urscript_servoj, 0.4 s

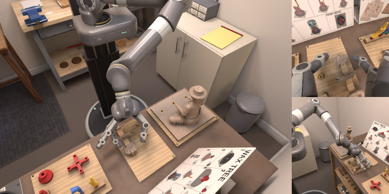R joints -55 82 -61 131 137 62 -17, 608 -78 92, 66 -16 -73, -24 -97 0, 71, tips 0 -48 176, 30 125 157, 0 46 178, -30 124 157. Torso joints 920. Camera 950 -168 774, -58 28 -76, 44 90 -1
servoj([-0.9578, 1.4386, -1.0647, 2.2812, 2.3875, 1.0828, -0.3046])
rq_move(135)
set_thumb([0.000, -0.048, 0.176])
set_index([0.030, 0.125, 0.157])
set_middle([0.000, 0.046, 0.178])
set_ring([-0.030, 0.124, 0.157])
set_torso([0.920])

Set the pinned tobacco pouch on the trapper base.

servoj([-0.9315, 1.4896, -1.0355, 2.2522, 2.4291, 1.1016, -0.3210])
set_thumb([0.000, -0.049, 0.176])
set_ring([-0.030, 0.124, 0.158])
